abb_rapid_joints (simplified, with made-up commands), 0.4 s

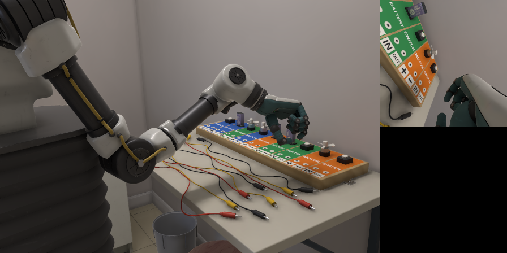R joints 22 2 92 -36 -73 -4, 536 -369 979, -3 -61 -79, 98 -17 10, 12, tips 17 28 106, 17 66 108, 6 43 75, -10 40 66, -21 39 60. Torso joints 412. Base. Camera -172 -803 1261, 62 74 -28, 75 -65 -5
MoveAbsJ [21.5,2.1,92.3,-35.7,-72.8,-3.7], v10, fine, tool0;
g_MoveTo 11.5;
Set_thumb [17.2,28.0,106.2];
Set_index [17.4,65.8,107.6];
Set_middle [6.3,43.3,74.6];
Set_ring [-10.2,40.3,66.1];
Set_little [-21.5,39.2,60.0];
Set_torso [412.0];
Set_base [0.0,0.0,0.0];

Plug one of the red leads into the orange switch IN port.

MoveAbsJ [22.8,0.7,90.2,-38.7,-77.1,-6.9], v40, fine, tool0;
g_MoveTo 11.6;
Set_thumb [17.2,27.9,106.3];
Set_index [17.7,65.7,107.2];
Set_middle [6.2,43.3,74.7];
Set_ring [-9.9,40.3,66.5];
Set_little [-21.0,39.8,59.7];
Set_base [0.1,0.0,0.0];
